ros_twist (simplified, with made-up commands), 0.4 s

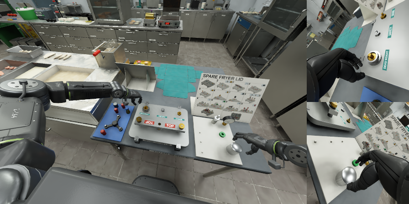R 378 -397 901, 0 0 -100, 87 49 0, 61, tips 12 3 104, 20 76 105, 5 76 105, -8 34 55, -18 33 50. L 555 202 906, 4 0 -100, -74 67 -3, 16, tips 13 -25 105, 21 -53 105, 6 -54 106, -8 -35 47, -18 -35 42. Base. Camera 129 13 1439, 64 12 -76, 18 -98 0

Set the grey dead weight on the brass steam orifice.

right_twist: {linear: {x: 0.000, y: 0.001, z: 0.000}, angular: {x: 0.00, y: 0.00, z: 0.00}}
right_gripper: {position: 0.060}
right_thumb: {thumb_x: 0.000, thumb_y: 0.000, thumb_z: 0.000}
right_index: {index_x: 0.000, index_y: 0.000, index_z: 0.000}
right_middle: {middle_x: 0.000, middle_y: 0.000, middle_z: 0.000}
right_ring: {ring_x: 0.000, ring_y: 0.000, ring_z: 0.000}
right_little: {little_x: 0.000, little_y: 0.000, little_z: 0.000}
left_twist: {linear: {x: 0.010, y: 0.210, z: -0.018}, angular: {x: 0.01, y: 0.04, z: -0.02}}
left_gripper: {position: 0.039}
left_thumb: {thumb_x: 0.000, thumb_y: 0.017, thumb_z: 0.000}
left_index: {index_x: -0.002, index_y: -0.017, index_z: 0.000}
left_middle: {middle_x: 0.000, middle_y: -0.015, middle_z: -0.002}
left_ring: {ring_x: -0.002, ring_y: 0.000, ring_z: 0.014}
left_little: {little_x: 0.002, little_y: 0.003, little_z: 0.013}
cmd_vel: {linear: {x: 0.000, y: 0.000}, angular: {z: 0.000}}
